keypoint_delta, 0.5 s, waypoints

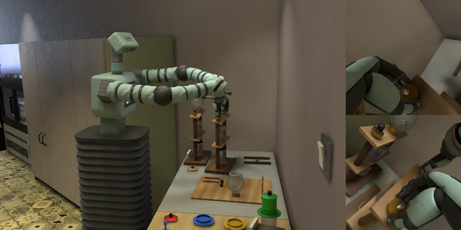R 223 392 1872, 0 100 0, 20 0 98, 30, tips 12 18 105, 18 60 106, 3 61 105. L 283 394 2033, -1 100 0, -45 0 -89, 29, tips 14 -17 104, 19 -60 106, 3 -58 105. Base. Camera 697, -1 20 98, 100 3 0

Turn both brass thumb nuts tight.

R501500501500499520498500478t501508499i499494500m501497500 L500500500507501521493500482t500488498i499510497m500503499 B500500500
